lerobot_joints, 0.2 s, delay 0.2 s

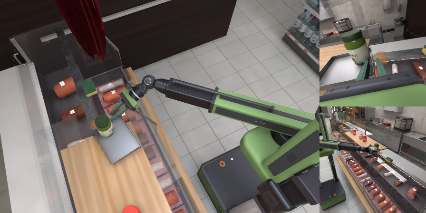R joints -45 203 61 -58 -73, 521 743 1215, -15 90 -41, 99 16 -1, 24. Torso joints 819. Camera -108 747 2312, 45 -19 -87, -43 -90 -2
{"j1.pos": -45.1, "j2.pos": 203.4, "j3.pos": 61.3, "j4.pos": -57.9, "j5.pos": -73.3, "grip.pos": 21, "t1.pos": 819.0}

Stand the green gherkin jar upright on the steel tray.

{"j1.pos": -45.6, "j2.pos": 206.0, "j3.pos": 59.5, "j4.pos": -57.7, "j5.pos": -72.2, "grip.pos": 21, "t1.pos": 819.0}
